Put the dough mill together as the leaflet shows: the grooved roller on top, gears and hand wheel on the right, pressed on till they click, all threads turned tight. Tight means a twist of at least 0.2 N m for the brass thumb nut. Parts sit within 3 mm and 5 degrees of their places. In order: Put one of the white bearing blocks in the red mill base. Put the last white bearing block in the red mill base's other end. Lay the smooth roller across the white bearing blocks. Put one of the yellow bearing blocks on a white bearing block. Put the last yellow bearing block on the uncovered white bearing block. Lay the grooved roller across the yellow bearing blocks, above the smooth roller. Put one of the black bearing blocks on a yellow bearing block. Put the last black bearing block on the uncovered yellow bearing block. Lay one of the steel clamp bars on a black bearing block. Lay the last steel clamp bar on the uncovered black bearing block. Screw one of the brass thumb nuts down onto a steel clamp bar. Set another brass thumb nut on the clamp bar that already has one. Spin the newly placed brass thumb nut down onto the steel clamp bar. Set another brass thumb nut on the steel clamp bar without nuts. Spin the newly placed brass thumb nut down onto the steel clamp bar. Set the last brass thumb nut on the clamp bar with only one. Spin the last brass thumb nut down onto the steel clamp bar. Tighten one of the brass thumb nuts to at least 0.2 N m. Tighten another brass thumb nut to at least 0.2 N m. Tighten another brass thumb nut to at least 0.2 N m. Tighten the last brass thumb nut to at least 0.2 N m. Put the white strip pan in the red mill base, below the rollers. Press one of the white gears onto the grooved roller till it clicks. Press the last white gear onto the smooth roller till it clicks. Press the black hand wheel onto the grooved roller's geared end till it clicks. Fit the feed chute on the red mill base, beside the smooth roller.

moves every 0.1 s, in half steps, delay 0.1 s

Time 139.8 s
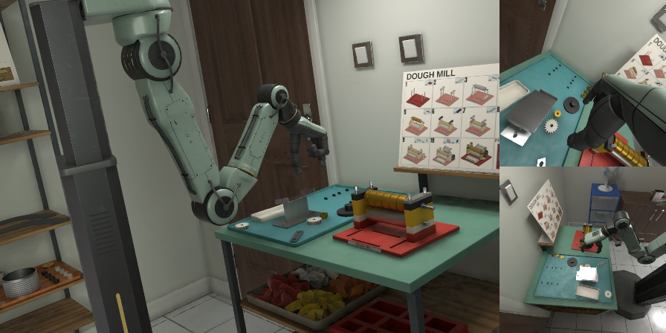C511 R534583647499600500579500561053t520507649i519605650m508552590r487548580e464587590

B497500494
B492500484
B486500473
R498498496 B481501464
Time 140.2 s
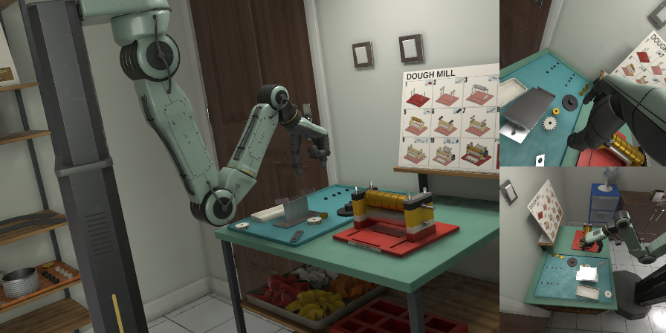C511 R535584643499600500581500559053t520507649i519605650m508552590r487548580e462587589

B476501454
B472501448
B469502443
B468502439
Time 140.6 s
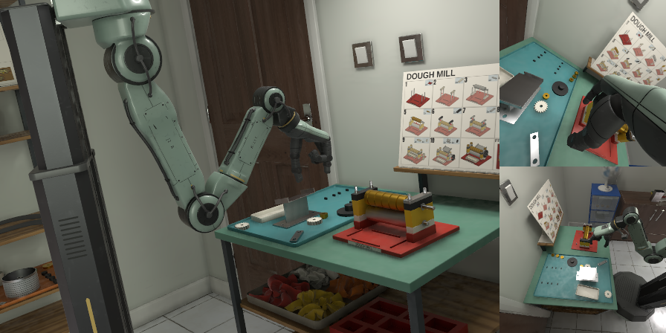C511 R533583619500600500590500544053t520507649i519605650m508552590r487548580e452587578

B467502439
B468502440
R502500500 B469502442
B472502447
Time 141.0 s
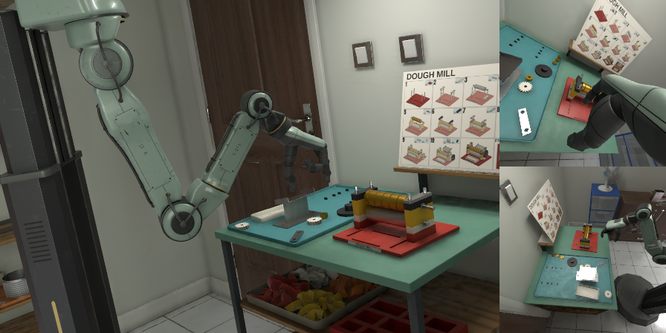C511 R527583595500600500596500527053t520507649i519605650m508552590r487548580e440587569

R500500500 B475501454
B479501462
B484501470
R502500502 B490501481
